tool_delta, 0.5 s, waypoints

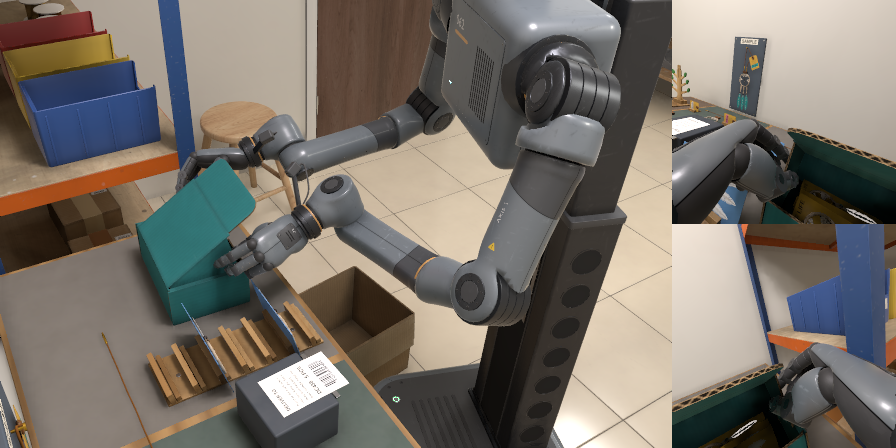R -264 764 1106, -40 59 -70, -92 -23 33, 7, tips 21 35 124, 25 65 126, 6 51 123, -13 57 120. L -167 774 928, -79 61 9, 26 21 94, 6, tips 22 -36 124, 25 -66 127, 6 -52 121, -14 -42 57. Base. Camera 1677, 2 60 80, 100 -3 0

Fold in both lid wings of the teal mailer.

R523511492513510550530t497485500i501510499m500526500r499516501 L522489489490511452530t497516500i501490498m500474502r500502506 B500500500
